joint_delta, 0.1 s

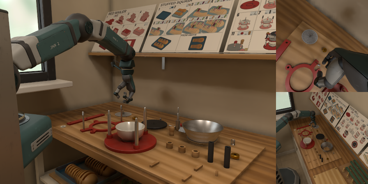R joints 24 59 51 69 29, 653 -227 128, -36 48 -80, 49 -63 -60, 16, tips 17 25 106, 17 68 107, 7 44 74. Torso joints 650. Base. Camera -472 -365 382, 98 4 -18, 4 -100 0

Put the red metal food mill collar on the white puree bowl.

R501516507478499499t500500500i500500500m500500500 B500500500
